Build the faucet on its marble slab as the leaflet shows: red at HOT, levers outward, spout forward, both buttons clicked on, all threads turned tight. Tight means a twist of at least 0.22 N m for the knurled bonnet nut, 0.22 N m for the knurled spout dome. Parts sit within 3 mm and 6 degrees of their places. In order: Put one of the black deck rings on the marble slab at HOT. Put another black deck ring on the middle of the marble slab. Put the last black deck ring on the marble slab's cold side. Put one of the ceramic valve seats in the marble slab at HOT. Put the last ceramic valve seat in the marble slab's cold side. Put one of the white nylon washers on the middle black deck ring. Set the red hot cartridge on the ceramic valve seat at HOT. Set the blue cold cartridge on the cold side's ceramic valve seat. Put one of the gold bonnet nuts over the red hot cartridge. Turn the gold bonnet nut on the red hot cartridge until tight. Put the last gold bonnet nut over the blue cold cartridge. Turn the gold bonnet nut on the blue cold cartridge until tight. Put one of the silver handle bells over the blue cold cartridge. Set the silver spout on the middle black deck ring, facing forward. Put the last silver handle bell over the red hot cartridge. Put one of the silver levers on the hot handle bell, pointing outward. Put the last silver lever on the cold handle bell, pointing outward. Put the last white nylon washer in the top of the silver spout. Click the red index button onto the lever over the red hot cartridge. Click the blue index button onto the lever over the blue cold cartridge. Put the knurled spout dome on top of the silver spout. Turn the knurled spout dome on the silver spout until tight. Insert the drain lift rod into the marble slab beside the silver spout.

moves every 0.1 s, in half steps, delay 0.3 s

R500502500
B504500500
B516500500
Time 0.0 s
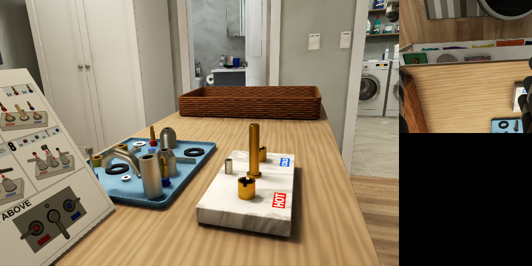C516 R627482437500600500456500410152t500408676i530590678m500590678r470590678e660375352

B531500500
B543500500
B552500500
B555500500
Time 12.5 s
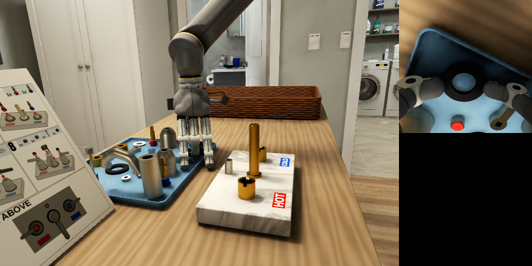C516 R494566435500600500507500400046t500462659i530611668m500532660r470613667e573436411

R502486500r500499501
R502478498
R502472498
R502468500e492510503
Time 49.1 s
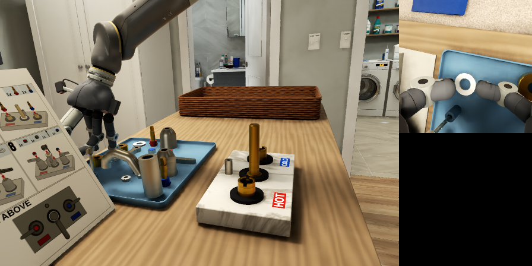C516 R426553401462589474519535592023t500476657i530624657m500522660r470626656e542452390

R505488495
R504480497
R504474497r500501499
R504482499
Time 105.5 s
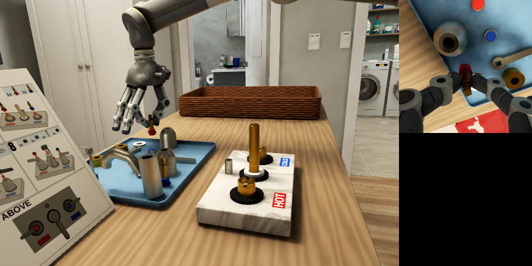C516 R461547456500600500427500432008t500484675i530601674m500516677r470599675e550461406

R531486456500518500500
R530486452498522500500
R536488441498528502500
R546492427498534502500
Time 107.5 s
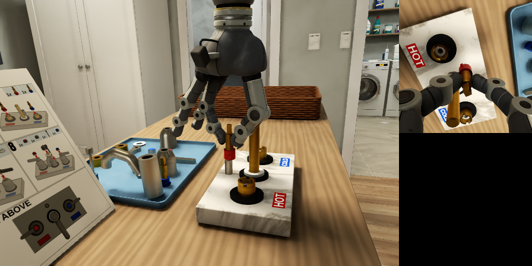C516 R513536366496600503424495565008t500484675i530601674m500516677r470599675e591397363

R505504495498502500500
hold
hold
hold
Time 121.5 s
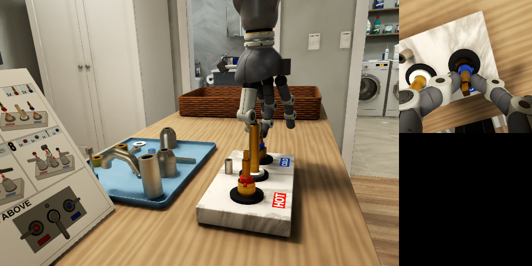C516 R532543398502600502566497575008t500483675i530595676m500515677r470594676e591398366

R504500499
hold
hold
hold
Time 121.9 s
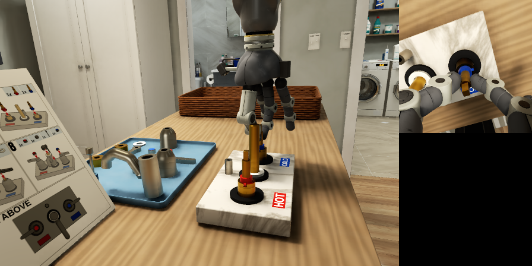C516 R532544398502600502566497575008t500483675i530595676m500515677r470594676e591398366

Rt500505498m500492497
Rt500501500m500499500
Rt500498500m500501500
Rt500497500m500502500
Rt500496500m500503500
Ri500502499r500502499
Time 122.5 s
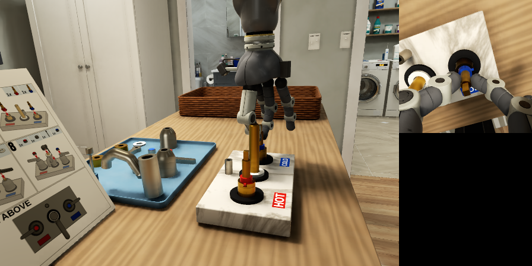C516 R532544398502600502566497575010t500482676i530595676m500516678r470594676e591398366

Ri500510495m500503500r500510495
Rt500498500i500519490r500516492
Ri500518490r500521488
Ri500515490m500501500
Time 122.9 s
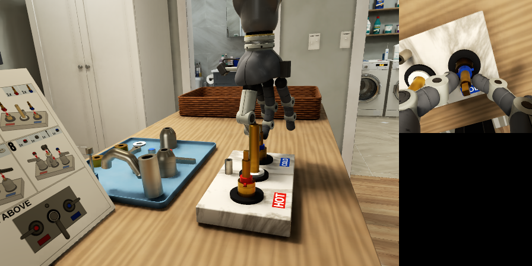C516 R532544398502600502566497575017t500479676i530596675m500519678r470595675e591398366

R502496498t500499500i500511491r500512491
R502488498i500509493r500509493
R502478500
R504468499
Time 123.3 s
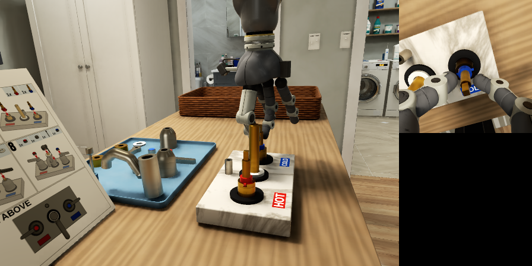C516 R532544398502600502566497575020t500477676i530619662m500521678r470618663e591398366

R504462499r500501499
R502456500
R502466500i500500499
R502484498
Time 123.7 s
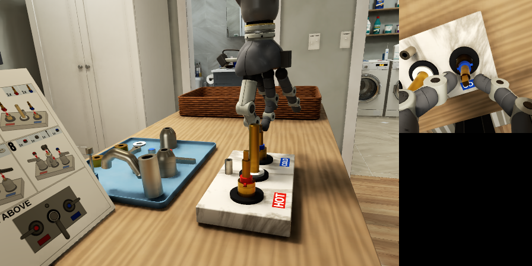C516 R532538398502600502566497575021t500477676i530624657m500521678r470624657e594397363

Ri500502498
hold
hold
hold
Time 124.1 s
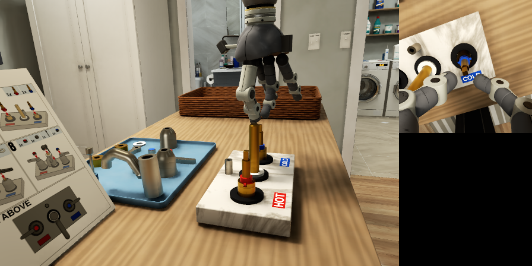C516 R532532398502600502566497575021t500477676i530621661m500521678r470625657e598395359

R480492512500494502500t500496500m500504500
R454484524502488502500t500487500m500513500
R431494535502482502500t500486500m500514500e440532563
R412510544502478502500m500510500
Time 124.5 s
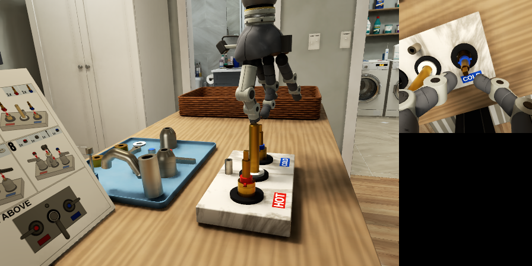C516 R531532398502600502566497575021t500477676i530623659m500521678r470625657e598395360

R400522552503476504500
R394528553505472505500
R392532554505472505500
R392532554505472505500
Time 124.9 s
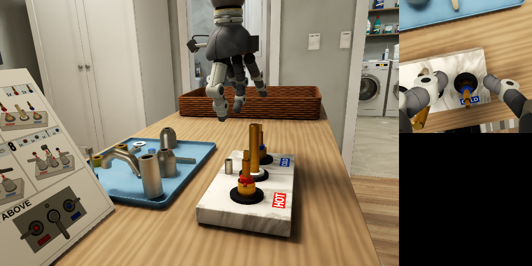C516 R510532409500600504552497586048t500463676i530623659m500535678r470625657e586402372

R392534556505472505500e410592567
R392532556503472506500e414602564
R392532554503472508500e412610554
R394532553503474508500e414618544
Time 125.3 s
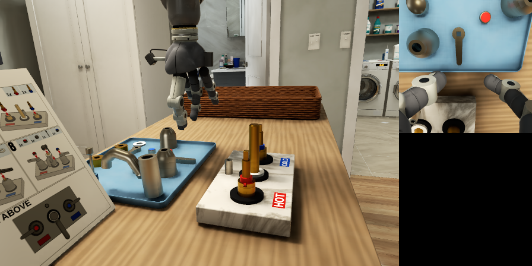C516 R486539422497600506532495595050t500462676i530623659m500535678r470625657e569416384

R405530547503476508500e419622537
R416526543503478506500
R429524537503480506500e426622507
R442522528503484506500e433616498
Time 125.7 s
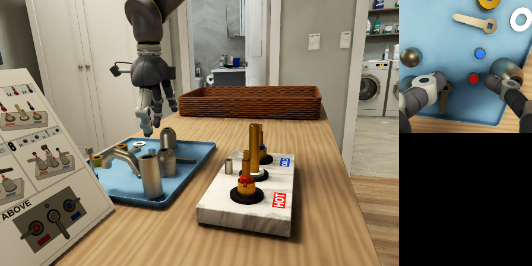C516 R464545433493600506514495599050t500462676i530623659m500535678r470625657e558431392

R451518521503486506500
R461518519503488504500
R474520515503492504500
R485522505500494502500
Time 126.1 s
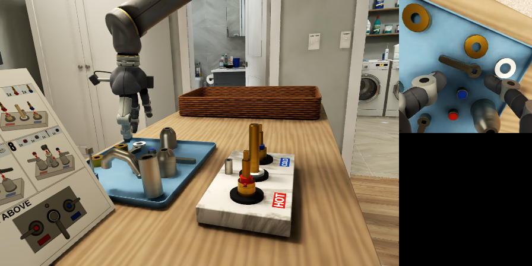C516 R448550441490599506500494600050t500462676i530623659m500535678r470625657e546450394

R498514500500496502500
R507510495
hold
hold
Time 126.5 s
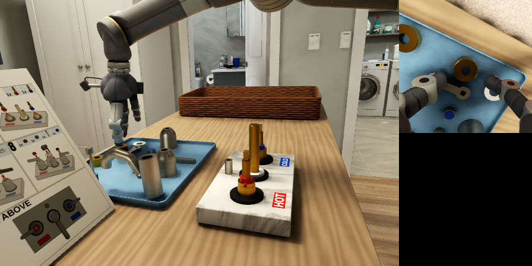C516 R441555444489599505494494600050t500462676i530623659m500535678r470625657e539467394

hold
R515510493
R515520493
R515526491
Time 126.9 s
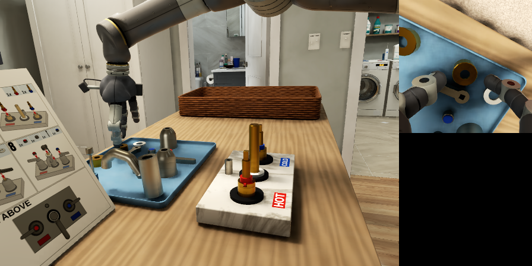C516 R440555445489599505493494600050t500462676i530623659m500535678r470625657e538469394

R515522491
R517518491
R517514491
hold
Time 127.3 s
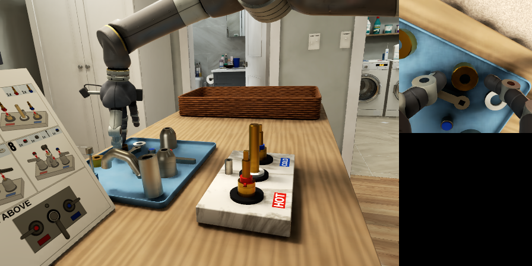C516 R440559445489599505493494600050t500462676i530623659m500535678r470625657e538472394

hold
hold
R517500493
hold
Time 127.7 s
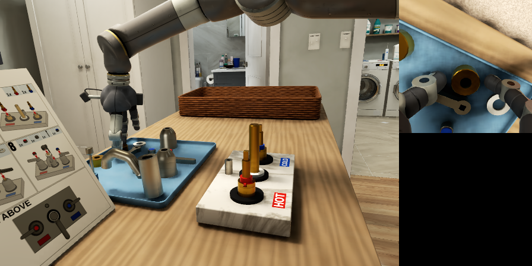C516 R440562445489599505493494600050t500462676i530623659m500535678r470625657e537473394

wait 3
Rt500505500i500502498m500495500
hold
Rm500495500
Rt500505500m500495500
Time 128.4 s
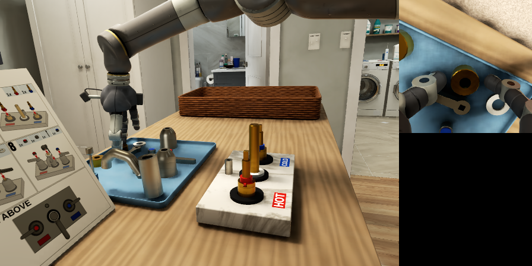C516 R440562445489599505493494600050t500462676i530623659m500535678r470625657e537474394

Rt500505500m500495500
Rm500495500
Rt500501500m500498500
Rt500504499i500501499m500492498r500497502
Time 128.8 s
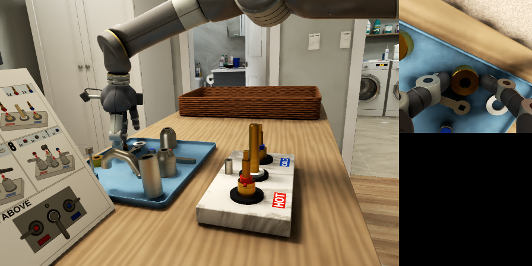C516 R440562445489599505493494600036t500469676i530622659m500528678r470625657e537474394

Rt500509497i500497502m500485495r500493506
Rt500511496i500493506m500482493r500493506
Ri500492506m500483494r500492506
R517498491t500512497i500494504m500483495r500492506
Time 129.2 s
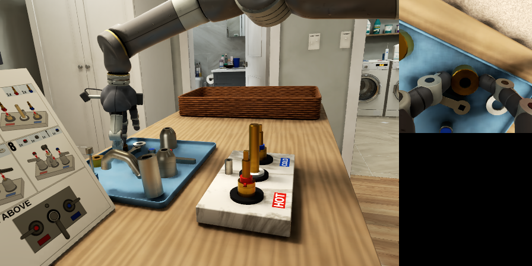C516 R440562445489599505493494600034t500469676i530621660m500527678r470623659e537474394

R517494491i500495503r500492506
R519490491i500493504r500492505
R519484491i500492505m500482494r500492505
R519478491i500492505r500492505
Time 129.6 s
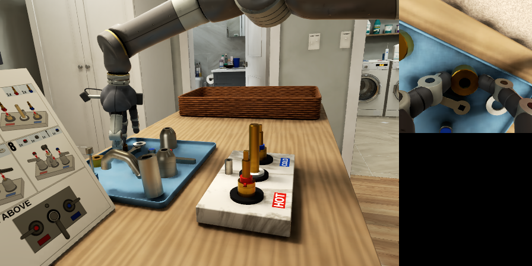C516 R439561445489599505493494600033t500470675i530611668m500526678r470613666e537474394

R517474491i500494503r500492505
R517468493
R517472491
Ri500496501
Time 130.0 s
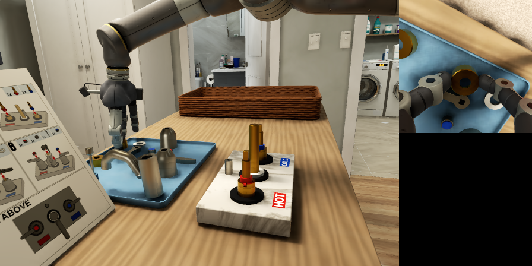C516 R440557445489599505494494600032t500471676i530602673m500526678r470604672e538471394

R519500491
Ri500496502
hold
hold
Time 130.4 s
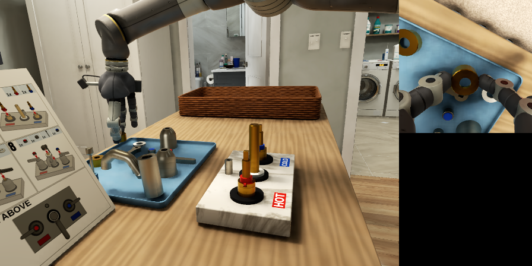C516 R439553445489599505494494600032t500471676i530597675m500526678r470599675e538469393

hold
R519500491
hold
R519500491502500502500
hold
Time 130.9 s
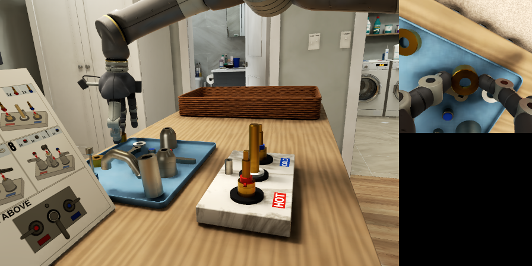C516 R440553445489599505493494600032t500471676i530595676m500526678r470599675e538469393

hold
R518478487500488502500
R526458477500476502500
R537456469500466502500
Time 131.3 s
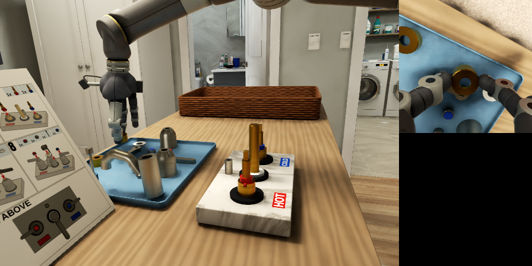C516 R440553444488599506493493600032t500471676i530595677m500526678r470599675e539466394

R542474460500456500500
R546482451500444498500
R555484442498432498500e527476517
R560482439498426500500e532478521
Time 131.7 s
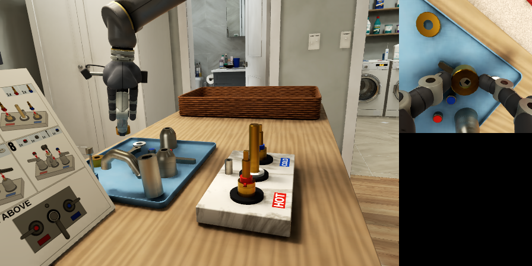C516 R445546439486599504472492596032t500471676i530594677m500526678r470599675e544453394

R562484438498424500500e529482517
R560486435500424498500e523488514
R560486435500424498500
R560484437498424498500
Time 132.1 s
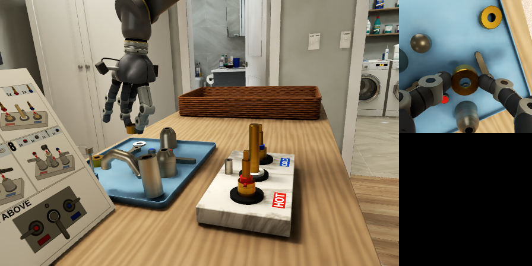C516 R457542427486599497427492568032t500471676i530594677m500526678r470599675e556438397

R560484437497424496500
R560484435499424496500
R559486433500424498500
R560484435498424498500
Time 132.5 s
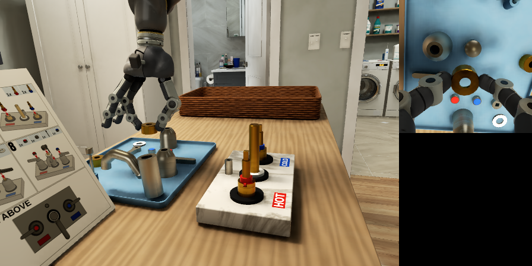C516 R469539412490599490402492515032t500471676i530594677m500526678r470599675e567428398

R560484437498424498500
R558486435500424498500e503504506
R557484433500424498500
R560484435500424498500
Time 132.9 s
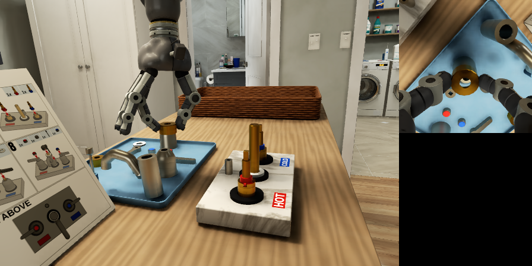C516 R484535396499599486413493451032t500471676i530594677m500526678r470599675e576419396

R559484433500424498500
R559484433500424498500
R557486433500424498500
R558488435500426498500e498500498
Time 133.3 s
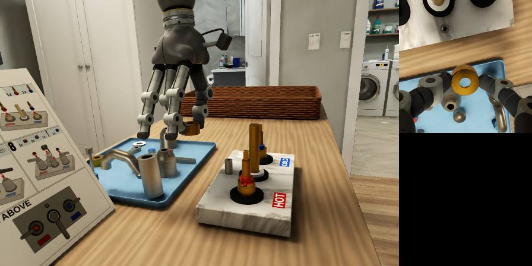C516 R497532381507599489456493410032t500471676i530594677m500526678r470599675e582414393

R556492437500428500500e496502501
R551496444500438500500e492504501
R542500452500448498500
R532504462498458498500
